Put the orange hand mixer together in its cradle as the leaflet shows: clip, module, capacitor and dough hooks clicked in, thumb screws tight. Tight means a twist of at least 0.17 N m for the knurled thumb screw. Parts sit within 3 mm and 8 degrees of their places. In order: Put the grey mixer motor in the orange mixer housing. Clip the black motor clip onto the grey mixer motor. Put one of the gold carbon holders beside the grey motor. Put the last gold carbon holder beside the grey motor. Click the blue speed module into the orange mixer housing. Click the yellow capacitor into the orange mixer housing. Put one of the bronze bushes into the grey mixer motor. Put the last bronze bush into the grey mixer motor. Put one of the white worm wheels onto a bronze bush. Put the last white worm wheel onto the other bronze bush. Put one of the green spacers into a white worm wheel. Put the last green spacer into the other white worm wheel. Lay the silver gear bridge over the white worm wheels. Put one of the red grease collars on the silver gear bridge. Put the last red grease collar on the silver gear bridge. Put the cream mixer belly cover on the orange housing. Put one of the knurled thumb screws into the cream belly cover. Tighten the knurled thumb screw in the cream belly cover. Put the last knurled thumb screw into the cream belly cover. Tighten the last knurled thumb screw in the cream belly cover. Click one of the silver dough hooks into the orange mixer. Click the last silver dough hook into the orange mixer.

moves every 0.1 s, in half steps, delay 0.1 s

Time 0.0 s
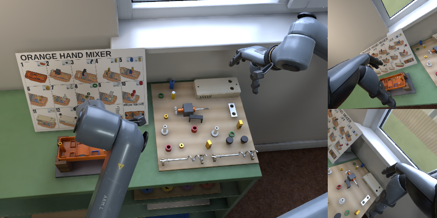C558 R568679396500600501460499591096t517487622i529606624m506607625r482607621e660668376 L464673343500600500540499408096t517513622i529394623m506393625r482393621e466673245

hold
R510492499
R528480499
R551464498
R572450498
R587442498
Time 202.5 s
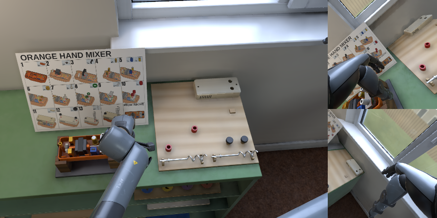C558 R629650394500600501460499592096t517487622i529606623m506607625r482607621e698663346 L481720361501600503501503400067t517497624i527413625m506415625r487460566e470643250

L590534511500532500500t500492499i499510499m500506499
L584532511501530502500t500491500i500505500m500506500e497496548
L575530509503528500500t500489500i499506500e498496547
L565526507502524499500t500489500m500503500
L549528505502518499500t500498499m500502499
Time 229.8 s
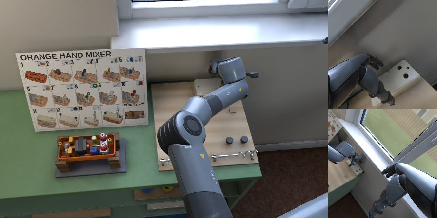C558 R629650394500600501460499592096t517487622i529606623m506607625r482607621e698663346 L561732431500600500509500400091t516507624i529399625m506399625r487460567e514658332

hold
hold
L500500500
hold
hold
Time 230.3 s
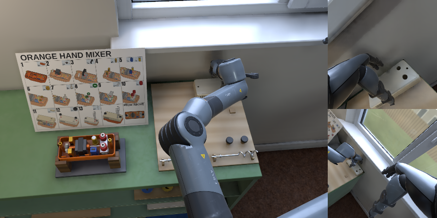C558 R629650394500600501460499592096t517487622i529606623m506607625r482607621e698663346 L562733431500600501508501400091t516507624i529399625m506399625r487460567e515659332

hold
L498516501
L498530501
L500536500
L500532500
L500528500
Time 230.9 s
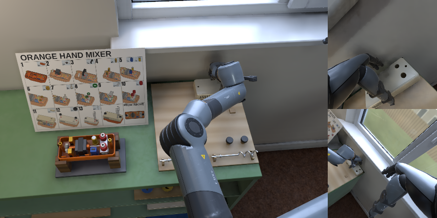C558 R629650394500600501460499592096t517487622i529606623m506607625r482607621e698663346 L562738431500600501508501400091t516507624i529399625m506399625r487460567e516662333

L500522500501500502500
L500514500
hold
hold
hold
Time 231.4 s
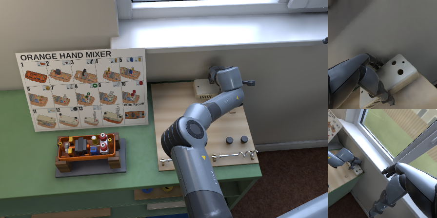C558 R629650394500600501460499592096t517487622i529606623m506607625r482607621e698663346 L562743431499600502508502400091t516507624i529399625m506399625r487460567e517666333

hold
Lt500494500i499505500m500505500
Lt500489500i499511500m500511500
Lt500497500i500501500m500501500
Lt500493501i500502500m500503500r500500498
Lt501488501i500504501m500504500r500500497
Lt501483500i499510500m500509499r500500497
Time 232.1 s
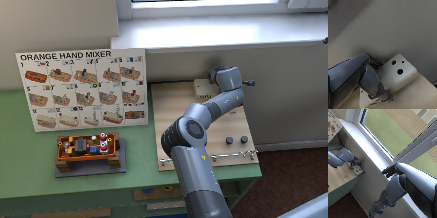C558 R629650394500600501460499592096t517487622i529606623m506607625r482607621e698663346 L562743431499600502508502400077t516498624i528405625m506405625r487460566e517666333

Lr500500497
Lm500508500r500500497
L499488498t501485500r500500497
L497468497r500500497e496472498
L484456485r500500497e475460490
L464456465e449456478
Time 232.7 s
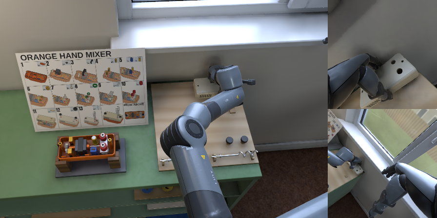C558 R629650394500600501460499592096t517487622i529606623m506607625r482607621e698663346 L561740431499600502508502400073t517497624i528407625m506407625r487460560e516663333

L444458448r500499498
L432456438
L426456432
L427456429r500499499e423454434
L425456430e432452429
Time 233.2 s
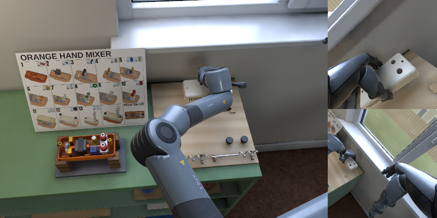C558 R629650394500600501460499591096t517487622i529606623m506607625r482607621e698663346 L547729418499600502508502400073t517497624i528407625m506407625r487459558e497652322

L425456430497500500500
L424458431
L422460433
L418462434e453474411
L416464435e462474408
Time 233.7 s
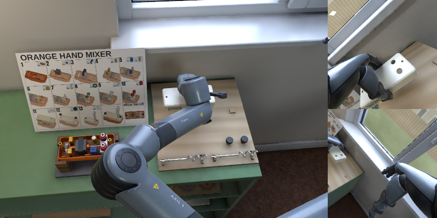C558 R629650394500600501460499592096t517487622i529606623m506607625r482607621e698663346 L526718400499600502508502400073t517497624i528407625m506407625r487458557e480642301

L413468438
L413472441
L409474442
L406476444
L403478447
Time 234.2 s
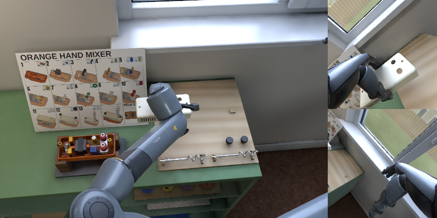C558 R629650394500600501460499592096t517487622i529606623m506607625r482607621e698663346 L503709383500600502508502400073t517497624i528407625m506407625r487458557e471639276

L404482451e496500426
L402486453e500502433
L401488457e501508441
L398492457e502510451
L399492458
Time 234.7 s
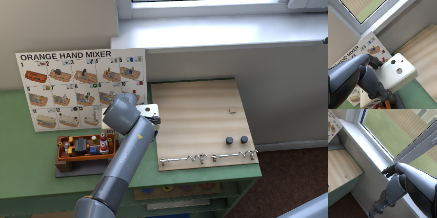C558 R629650394500600501460499592096t517487622i529606623m506607625r482607621e698663346 L477705370500600502508502400073t517497624i528407625m506407625r487458557e470641256

L403492460
L409494463500500500500
L420498467
L430506471
L446516478
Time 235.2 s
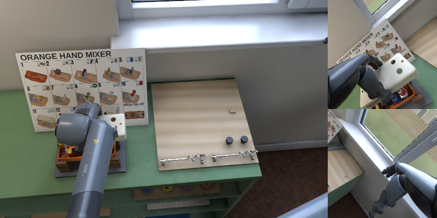C558 R629650394500600501460499592096t517487622i529606623m506607625r482607621e698663346 L452704360500600502508502400073t517497624i528407625m506407625r487458557e470643247

L466526485
L483524493
L496514498
Lt500485500i500507501r500499500
hold
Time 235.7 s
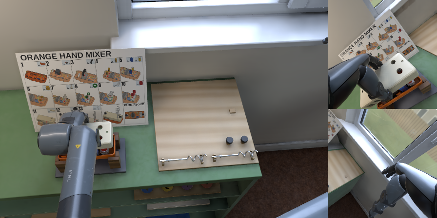C558 R629650394500600501460499592096t517487622i529606623m506607625r482607621e698663346 L443709357500600502508502400073t517497624i528407625m506407625r487458557e470644247

L502498499
hold
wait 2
L500502500
L502506499500498503500
L503508497500498506500
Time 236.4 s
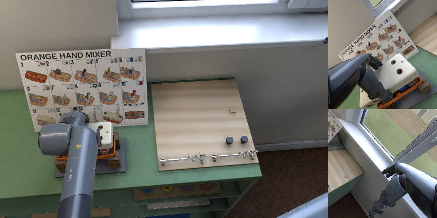C558 R629650394500600501460499592096t517487622i529606623m506607625r482607621e698663346 L443709357500600502508502400073t516497624i528407625m506407625r486457557e470644247

L503510497
L502510499
L500510500
L500510500
L500510500
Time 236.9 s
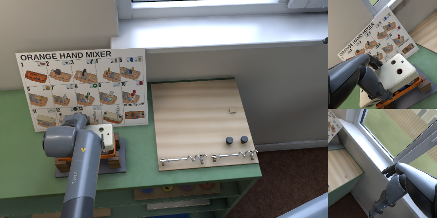C558 R629650394500600501460499592096t517487622i529606623m506607625r482607621e698663346 L444712356497600502509502400073t516497624i528407625m506407625r486457557e470645247

L502508499
L502508499
L500510500
L500512500
L499510498
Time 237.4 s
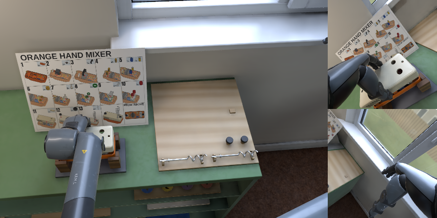C558 R629650394500600501460499592096t517487622i529606623m506607625r482607621e698663346 L444715356497600502509502400073t516497624i528407625m506407625r486457557e470645247

L500510500
L500510500t502485500
L502510499
L502508499
L500506500
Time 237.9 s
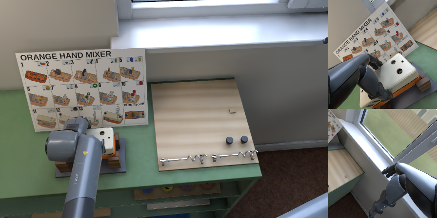C558 R629650394500600501460499592096t517487622i529606623m506607625r482607621e698663346 L444718356497600502509502400073t516497624i528407625m506407625r486457557e469645248

L500504500
hold
L502502499
L499502498
L499504498
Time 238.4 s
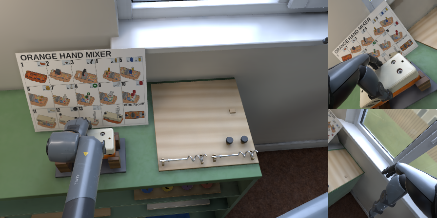C558 R629650394500600501460499592096t517487622i529606623m506607625r482607621e698663346 L444719356497600502509502400073t517497624i528407625m506407625r486457557e469646248

hold
L502504499
hold
L500502500
hold
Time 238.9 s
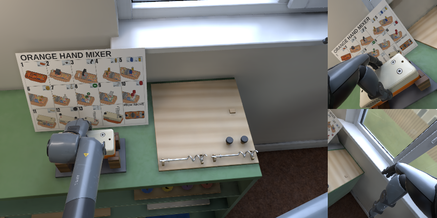C558 R629650394500600501460499592096t517487622i529606623m506607625r482607621e698663346 L444720356497600502509502400073t516496624i528407625m506407625r486457557e469646248

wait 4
Lt501493501i500504501m500504500
Lt500501500i500501500m500501500
Li500499500m500499500
Lt500501500i500498500m500498500
Lt500501500i500497500m500498500
Lt500502500i500497500m500497500
Lt500503500i500499500m500497500
Lt500504500m500498500r500501504
L500490500t501503500r500501505
L502472499i500499500r500501505
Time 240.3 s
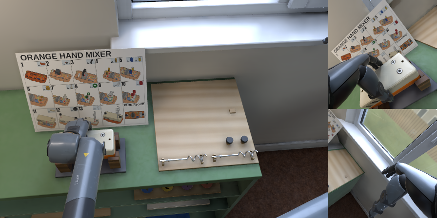C558 R629650394500600501460499592096t517487622i529606623m506607625r482607621e698663346 L444720356497600502509502400083t516502624i528403625m506402625r486457558e469646248

L511460501500496500500t501501500r500501505
L532460503500490500500t500501500r500501504
L558468508500484500500r500501504
L582482511500478500500r500501502
L598492512500476500500
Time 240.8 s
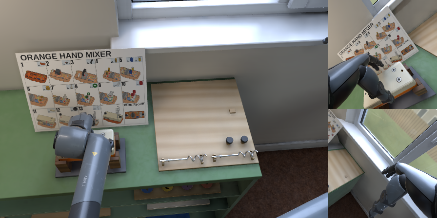C558 R629650394500600501460499592096t517487622i529606623m506607625r482607621e698663346 L450712357497600502516502401086t517504624i528402625m506402625r487459565e470645245

L604494515502474499500
L604492515502474499500e499488523
L605494514502474499500
L605494514502474499500
L605500514500474497500
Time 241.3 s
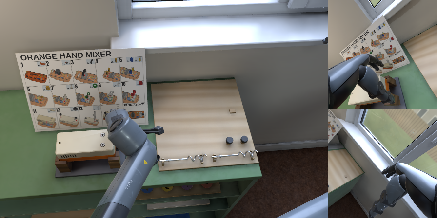C558 R629650394500600501460499592096t517487622i529606623m506607625r482607621e698663346 L477709360497600502539503408086t517505624i528402625m506402625r487460566e470643249

L604504515500474497500
L605508514499472498500
L605510514500472500500e512476604
L605514514502474499500e524476612
L603518514502474499500e534482617
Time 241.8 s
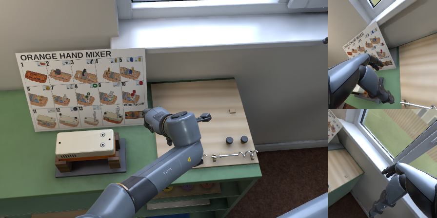C558 R629650394500600501460499592096t517487622i529606623m506607625r482607621e698663346 L506711364497600501561503420086t517505624i528402625m506402625r487460566e470639271

L601522512500474500500e545488620
L600524513500474500500e558494620
L601528515500474500500e568502616
L601530515502474499500e575510610
L601532512502474499500e580520600
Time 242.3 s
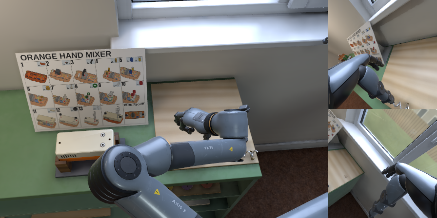C558 R629650394500600501460499592096t517487622i529606623m506607625r482607621e698663346 L533717367497600501578503438086t517505624i528402625m506402625r487460566e484636303

L596532512500476500500e585522588
L590530511500476500500e586524573
L582528511502478499500
L570528507502482499500
L553526506500488500500
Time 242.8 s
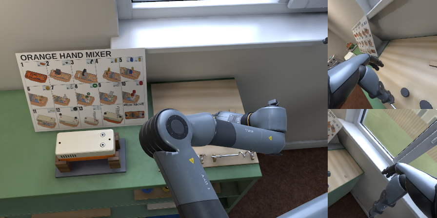C558 R629650394500600501460499592096t517487622i529606623m506607625r482607621e698663346 L558725370497600501590504458086t517505624i528402625m506402625r487460566e506643325

L537528505500492500500
L521522503
L508510501
hold
hold
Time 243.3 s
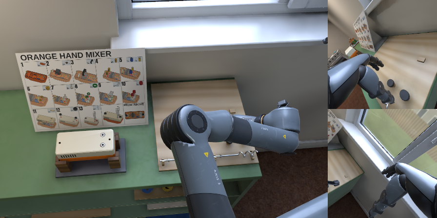C558 R629650394500600501460499592096t517487622i529606623m506607625r482607621e698663346 L568731372496600501593504464086t517505624i528402625m506402625r487460566e516648330

hold
hold
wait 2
Lt500495500i500505500m500505500
Lt500490500i499511500m500511500
Lt500489500i499511500m500512500
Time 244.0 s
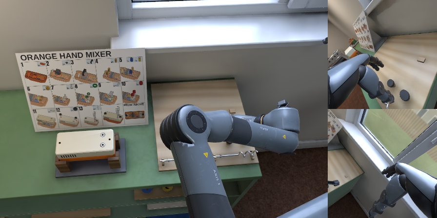C558 R629650394500600501460499592096t517487622i529606623m506607625r482607621e698663346 L567731372497600501593504464080t517502624i528405625m506405625r487460566e515648330

Lt500490500i499511500m500512500
Lt500490500i499511500m500512500
Lt500490500i499511500m500512500
Lt500491500i499506500m500505500
Lt500492500i499506500m500505500
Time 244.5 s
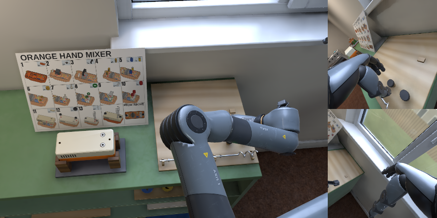C558 R629650394500600501460499592096t517487622i529606623m506607625r482607621e698663346 L567731372497600501593504464045t517485624i526423625m506424625r487460566e515648330

Lt500499499i500503499m500503499
Lt500500499i500502500m500502500
Lt500499500i500502500m500501500
Lt500492499i500504499m500503499r500500499
Lt500499500i500501500m500500499r500500501
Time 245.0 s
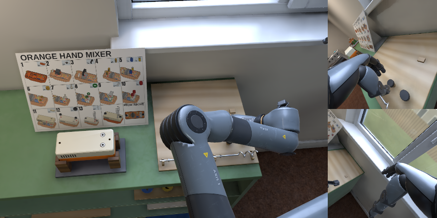C558 R629650394500600501460499592096t517487622i529606623m506607625r482607621e698663346 L567731372497600501593504464037t517481623i526428625m506428625r487460566e515648330

Lt500499500i500499500m500499500r500500501
L500508500t500502501
L500526500
L500536500
L500536500
